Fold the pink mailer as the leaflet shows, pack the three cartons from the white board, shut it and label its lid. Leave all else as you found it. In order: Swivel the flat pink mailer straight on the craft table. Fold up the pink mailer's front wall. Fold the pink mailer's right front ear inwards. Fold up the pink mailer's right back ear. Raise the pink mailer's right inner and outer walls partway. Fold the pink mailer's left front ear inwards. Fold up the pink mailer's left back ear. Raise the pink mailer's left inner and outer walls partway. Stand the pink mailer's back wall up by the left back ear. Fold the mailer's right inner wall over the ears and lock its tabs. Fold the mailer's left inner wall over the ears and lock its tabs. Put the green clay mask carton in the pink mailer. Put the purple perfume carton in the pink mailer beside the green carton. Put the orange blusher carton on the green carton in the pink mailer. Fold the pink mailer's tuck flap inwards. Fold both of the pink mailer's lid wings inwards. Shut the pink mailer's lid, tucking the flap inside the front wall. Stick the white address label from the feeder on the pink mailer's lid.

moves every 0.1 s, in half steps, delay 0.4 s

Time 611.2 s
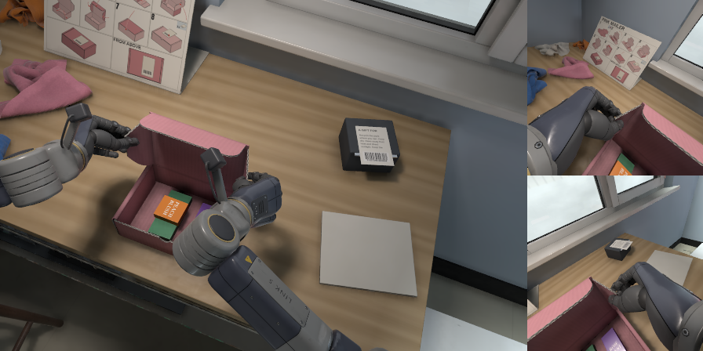C555 R505657358475565572596506527000t515542624i518555626m505553624r490541557l478541552e548653270 L449657378566565538555493417000t517461624i523448626m504449624r488450621l472451610e360655333

R483506492500492500500t501502500i500499500m500499500r500499501l500500501 L508508483500508500500t500499500i500501500m500501500
R477508488500482500500t501499500i499501500m500501500l500500501 L510508476500518500500t500501500i500499500m500498500r500498500l500498500
R475504487500466500500t500498500i498501500m500503500r500499500 L511504474501534502500t500502500i500498500m500497500r500496500l500497500e459488474
R475502487497450499500t500497499i498501499m500503499 L512502473500550504500t499502499i500497500m500495500r500495500l500496500e439472469
R476504489497440497500t499494499i499504499m500506500r500499501l501500501e541470433 L513504475500560504500t498504499i500493499m500492500r500491500l500489501e428456470
R476506490497434497500t499486498i501512498m501513500r500500504l501499504e543456438 L515504479502566504500t497512499i499483498m500485501r500482501l500480500e429438476
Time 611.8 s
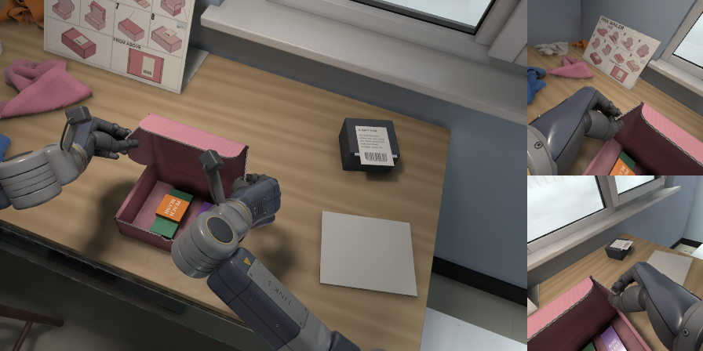C555 R504657357475565572596506529000t515541625i519556626m506554625r490543556l478542551e548654269 L449657377566565538554494416000t518462624i523447626m504449624r488451621l472451610e360656332

R478506494498434496500t498479497i505517497m501518500r500499504l500499504e542442450 L514504483502566504500t496520498i499478494m500480501r500480501l500479500e439422493
R486502497501442497500t499482498i508518496m501513500r500499507l500499504 L508502488503558503500t498516500i498474494m500483501
R491502493504454498500t500492500i508514497l500500503 L502502488504544498500t499506500i498480495r500489500l500489499
R503500486506466499500t500500501i506508498r500500504 L486502493503534497500i498489497
R525500472504474500500i506503499r500500502l500500502 L463502494504528498500i499497500
